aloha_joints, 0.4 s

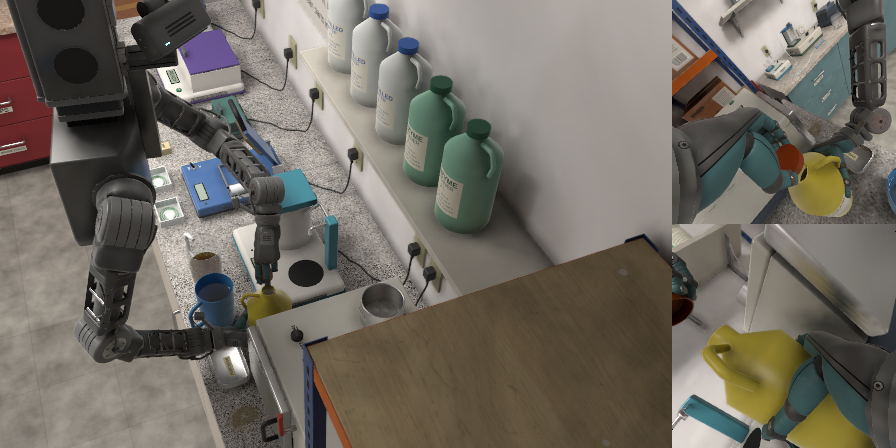R joints -24 9 -31 69 38 52 58, 329 -103 127, 77 63 -6, 63 -77 0, 96, tips 13 -11 122, 22 118 117, 5 117 120, -11 117 115. L joints 37 19 -69 108 -121 69 153, 327 -101 311, 0 0 -100, 16 99 0, 37, tips 16 -20 124, 24 -72 125, 5 -72 125, -11 -43 56. Torso joints 709. Base. Camera 210 -1379 1813, 16 68 -72, 98 -21 2
[0.650, 0.336, -1.201, 1.879, -2.118, 1.197, 2.665, 0.39, 0.016, -0.020, 0.124, 0.024, -0.072, 0.125, 0.005, -0.072, 0.125, -0.011, -0.043, 0.056, -0.415, 0.154, -0.539, 1.205, 0.671, 0.916, 1.012, 1.00, 0.013, -0.011, 0.122, 0.022, 0.118, 0.117, 0.005, 0.117, 0.120, -0.011, 0.117, 0.115, 0.709, 0.000, 0.000, 0.000]

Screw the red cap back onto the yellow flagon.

[0.651, 0.336, -1.200, 1.879, -2.116, 1.200, 2.665, 0.23, 0.022, -0.071, 0.100, 0.020, -0.042, 0.114, 0.005, -0.046, 0.114, -0.010, -0.043, 0.056, -0.415, 0.148, -0.539, 1.194, 0.667, 0.916, 0.998, 1.00, 0.011, -0.022, 0.116, 0.020, 0.126, 0.109, 0.004, 0.126, 0.113, -0.012, 0.125, 0.109, 0.709, 0.000, 0.000, 0.000]
